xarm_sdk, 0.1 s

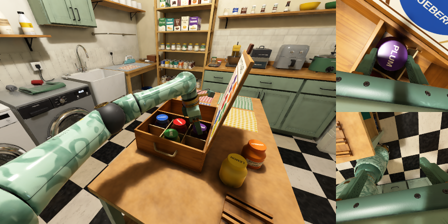R 350 -342 236, -5 0 -100, 0 -100 0, 110. L 672 108 107, 12 -32 -94, -94 -34 -1, 59. Base. Head 25 30. Camera 196 38 449, 79 37 -50, 42 -91 0
right.set_servo_cartesian([349.6, -342.3, 236.2, 179.9, 2.9, -0.1])
right.set_gripper_position(850)
left.set_servo_cartesian([672.5, 108.1, 106.5, -179.5, -19.9, -70.0])
left.set_gripper_position(455)
base.move(0.0, 0.0, 0.0)
head.move(24.9, 29.9)

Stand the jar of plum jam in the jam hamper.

right.set_servo_cartesian([349.0, -342.4, 236.2, 179.9, 2.9, -0.1])
left.set_servo_cartesian([671.8, 108.5, 106.9, -179.5, -19.9, -70.0])
left.set_gripper_position(532)
base.move(0.2, -0.1, 0.0)
